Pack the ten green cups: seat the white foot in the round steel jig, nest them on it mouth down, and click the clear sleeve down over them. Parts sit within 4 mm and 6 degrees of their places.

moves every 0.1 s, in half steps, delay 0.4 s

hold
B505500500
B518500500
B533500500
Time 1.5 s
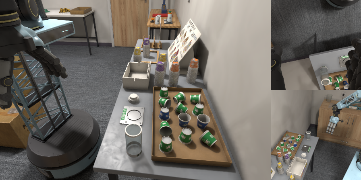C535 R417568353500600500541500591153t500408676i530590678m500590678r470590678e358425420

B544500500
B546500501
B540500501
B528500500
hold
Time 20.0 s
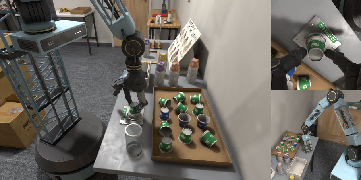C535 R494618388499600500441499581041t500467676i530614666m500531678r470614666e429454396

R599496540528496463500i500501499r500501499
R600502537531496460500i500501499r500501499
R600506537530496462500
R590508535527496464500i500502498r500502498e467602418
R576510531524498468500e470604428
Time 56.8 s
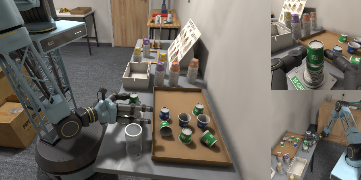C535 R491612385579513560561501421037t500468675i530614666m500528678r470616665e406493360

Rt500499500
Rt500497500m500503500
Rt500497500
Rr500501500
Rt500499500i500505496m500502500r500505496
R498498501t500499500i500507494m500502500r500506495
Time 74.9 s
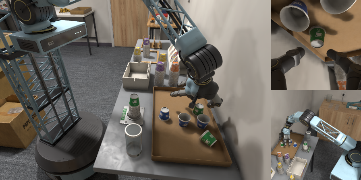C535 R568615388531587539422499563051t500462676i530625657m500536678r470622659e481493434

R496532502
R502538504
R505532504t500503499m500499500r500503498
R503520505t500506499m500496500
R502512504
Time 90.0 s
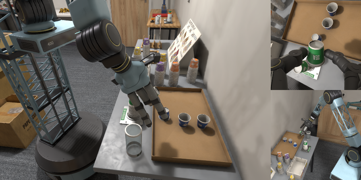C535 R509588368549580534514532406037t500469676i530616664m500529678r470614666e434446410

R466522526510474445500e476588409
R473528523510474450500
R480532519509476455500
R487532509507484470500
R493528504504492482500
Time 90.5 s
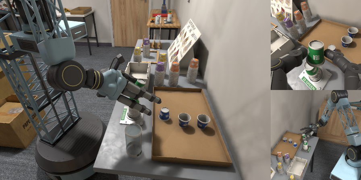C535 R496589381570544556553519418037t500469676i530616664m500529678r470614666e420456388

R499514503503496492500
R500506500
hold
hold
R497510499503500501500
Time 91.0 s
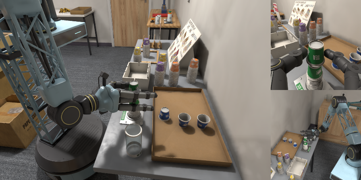C535 R491596386570517569570502429037t500469676i530616664m500529678r470614666e417477372

R496520497
R497534499
R500544500
R500544500
R500538500t500501500m500498500r500505497
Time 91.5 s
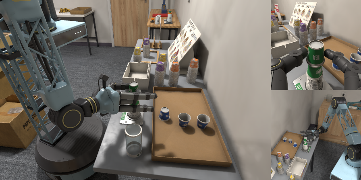C535 R491597386570515570571502429037t500469676i530616664m500529678r470614666e417479370

R500524500m500499500r500502499
R500514500t500499500m500501500r500499500
hold
Rt500499500m500501500r500499501
Rt500499500
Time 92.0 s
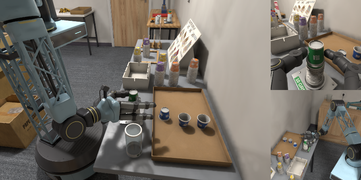C535 R491608385570515570571503429037t500469676i530616664m500529678r470615666e418489367

Rt500497500m500503500
Rt500497500
R500498500t500499500m500501500
R496484497498500501500t500496500i500505497m500503500r500505496e505482509
R494468492495500503500t500493500i500507495m500506500r500507494e496462513
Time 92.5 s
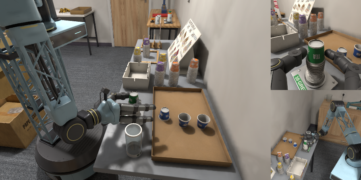C535 R491610385570515570571503429040t500467676i530616664m500531678r470615665e418490366

R494450479486496512500t500490500i500506495m500510500e473426523
R490440467474494520500t500488500i500503497m500511500r500505495e455400532
R493442456464494527500i500504496m500509500e469388549
R499454445456492533500i500503497
R506470432452490538500r500503497
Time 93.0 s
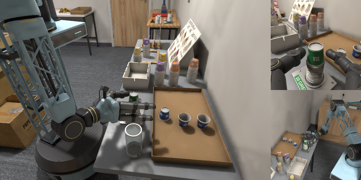C535 R490606384570517570571502429049t500463676i530621661m500535678r470618663e418486368

R512482422450490539500r500503497
R512494418450492539500i500503497r500504497
R514502417450492539500i500503497
R516510420450490539500i500503497
R517512428449490541500i500503497r500505496e567494560
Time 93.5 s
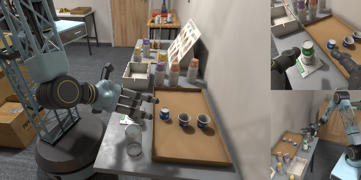C535 R489594371555556561575498434072t500452676i530619662m500546678r470617664e416459382

R515514441450492539500i500504496r500505495e554496553
R512512453451492536500r500504496e551498552
R511510470459492530500i500506495r500504496e552500550
R510508484471494522500e549502547
R504506494482496514500e536504536
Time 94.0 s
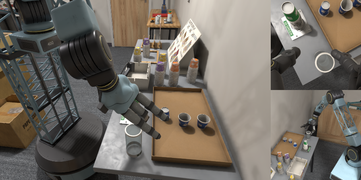C535 R492596348524592530581498441072t500451676i530616664m500547678r470621661e432453400

Ri500505496
R498502501497500504500i500505496
Ri500505496
Ri500504496
R499512503i500503497
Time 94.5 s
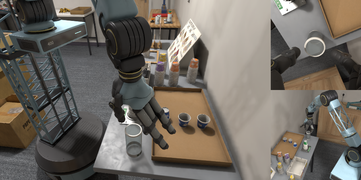C535 R494598340502600502584499446072t500451676i530618663m500547678r470621660e443453411

R500528504
R500540504
R499542503
R498534501t500504500m500496500r500504497
R500522500t500505500m500495500
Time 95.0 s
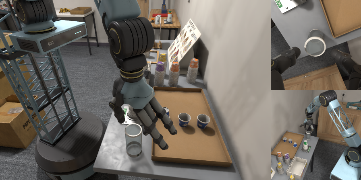C535 R493599340500600500584500446072t500451676i530623658m500547678r470621660e444454412

R500510500t500505500m500495500
Rt500505500m500495500
Rt500505500m500495500
Rt500505500m500495500
Rt500505500m500495500
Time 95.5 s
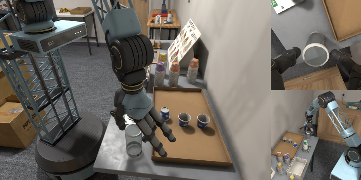C535 R493608340500600500584500446070t500453676i530624657m500545678r470623659e447458409

Rt500501500m500499500
R500492500t500505499i500497502m500491498r500497502
R501476502t500510498i500493506m500482496r500493506
R501446506t500514497i500493506m500478494r500493506
R500414513i500492506r500492506
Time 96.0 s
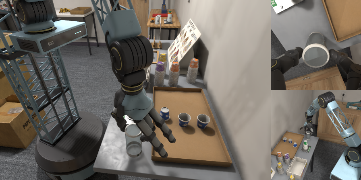C535 R493609340500600500584500446056t500459676i530625657m500539678r470625657e447459409

R499398530t500515497i500492506m500479495r500492506
R499398550i500492506r500492506
R500410574i500492505r500492505
R502426591i500492505r500492505
R502442605i500492505r500492505
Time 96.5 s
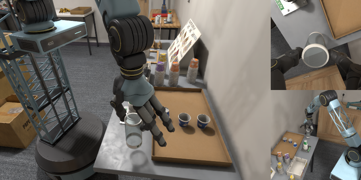C535 R493595342500600500584500446053t500460676i530616664m500536678r470616664e443452413

R501456612i500492505r500492505
R501470612i500492504r500493504
R501484607501500502500
R501498585
R501510551i500497501
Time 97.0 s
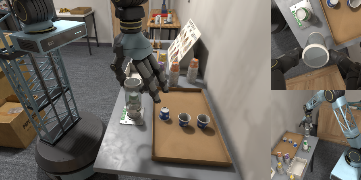C535 R493574366500600499584499446053t500460676i530604672m500537678r470604672e434434431

R500514522
hold
hold
hold
hold
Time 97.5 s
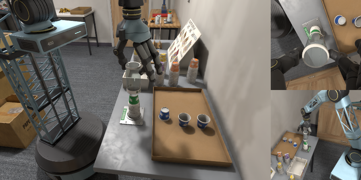C535 R493572388500600499584500446053t500460676i530596676m500537678r470599675e429426445

R499508498502500499500
R498518496503500501500
R500534496503500501500
R502548499
R500554500
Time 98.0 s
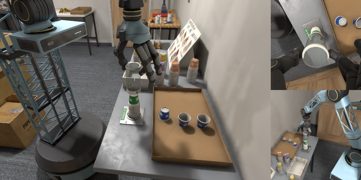C535 R493573388500600500584500446053t500460676i530595676m500537678r470598675e429426445

R498554501
R500552500
R498550501
R497548499e526522489
R497544499
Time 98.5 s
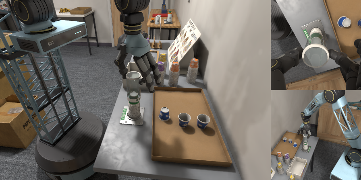C535 R493584387499600501584501446053t500460676i530595676m500537678r470598675e434431441

R500538500
R500530500
R500518500
R500510500
hold
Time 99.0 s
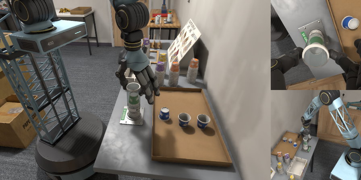C535 R493598387499600501584501446053t500460676i530595676m500537678r470598675e442437437

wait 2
R498502501t500524493i500503499m500465488r500501499
R500504500t500537487m500448476
R500508500t500539485i500501500m500445473r500499500
R500508500i500498501m500444473r500497501
R500510500
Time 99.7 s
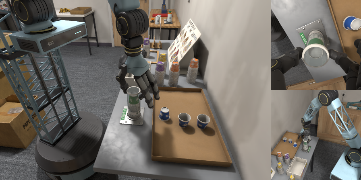C535 R493601387499600501584501446053t500460676i530595676m500537678r470598675e444440435

R500510500r500497501
R500512500m500444472
R498512501
R497516499
R499520498
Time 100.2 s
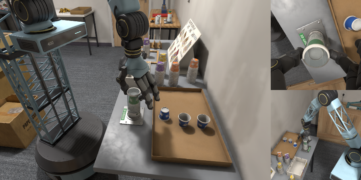C535 R493603387499600501584501446050t500463675i530596676m500536678r470596675e445441434

R500522500
R500526500
R500528500
R502500499i500499500m500445474
R500500500
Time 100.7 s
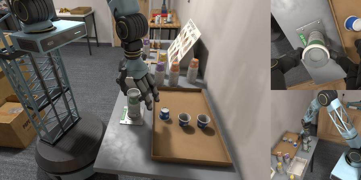C535 R493605387500600501584501446050t500463675i530596676m500536677r470595676e445442433

hold
hold
hold
R499504498
Rt500527492m500459485
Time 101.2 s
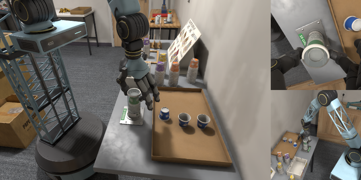C535 R494604387500600501584501446050t500462675i530595676m500536677r470595676e445442434

Rt500508499m500487498
R498502501t500499500m500500501
hold
Rm500499500
Rt500500499m500500499
R502500499t500498499m500502499
R502494499t500493500i500511494m500507499r500511494
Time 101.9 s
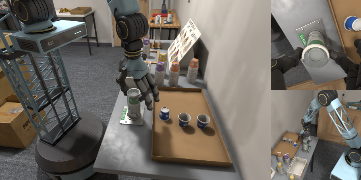C535 R493604387500600501584501446053t500461675i530595676m500537678r470595676e445441434

R500486500t500488501i500520489m500511500r500520489
R500466500t500490502i500520488m500509501r500520488
R500446500t500495501i500515490m500504501r500515490
R500428500i500512491r500512491
R498418501
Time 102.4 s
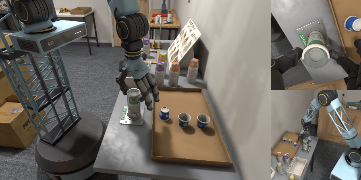C535 R493604387499600501584501446060t500457674i530596675m500541677r470596675e445441434

R500414500i500506495r500506495
R500422500
R500454500
hold
R502502499
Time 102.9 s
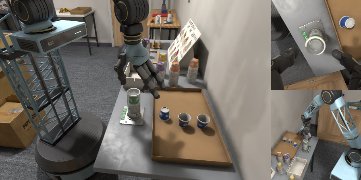C535 R493589387500600501584501446077t500449676i530622659m500548678r470622659e437433439

hold
hold
hold
hold
hold
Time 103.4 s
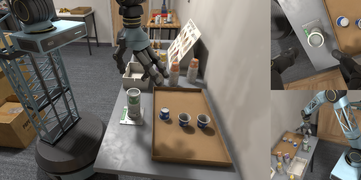C535 R493578387500600501584501446076t500449676i530624657m500548678r470624657e432428443

hold
hold
hold
hold
hold
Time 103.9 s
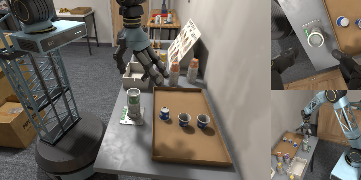C535 R493578387499600501584501446076t500449676i530624657m500548678r470624657e432429443

hold
hold
hold
hold
hold
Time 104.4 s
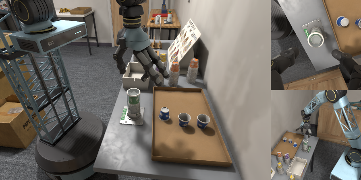C535 R493578387499600501584501446076t500449676i530624657m500548678r470624657e432429443

done
